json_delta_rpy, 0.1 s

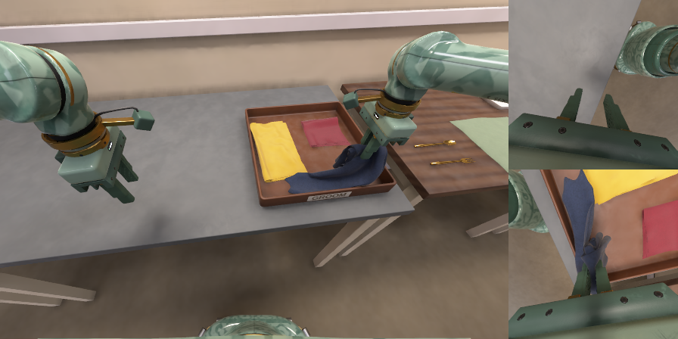R 508 -274 132, -1 1 -100, 100 8 -1, 10. L 384 246 164, 0 0 -100, -98 -22 0, 40. Base. Head 0 52. Camera 175 0 485, 62 0 -79, 0 -100 0

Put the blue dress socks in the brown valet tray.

{"right": {"position": {"x": 7.2, "y": 1.0, "z": -14.7}, "rotation": {"roll": 0.0, "pitch": 0.2, "yaw": 0.3}, "grip": 0.05}}
